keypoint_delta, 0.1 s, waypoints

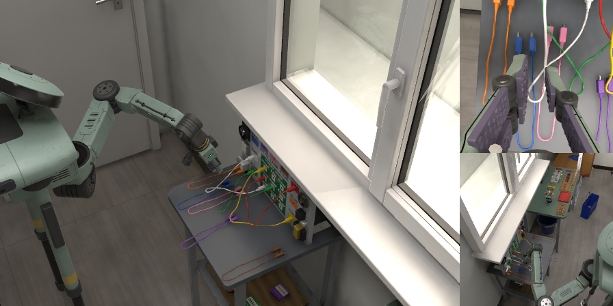R -66 1461 1518, 33 92 21, 55 0 -84, 17. Base. Camera 2361, -1 68 74, 100 1 0

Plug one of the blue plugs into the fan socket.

R490511529490504495491504495 B500500500
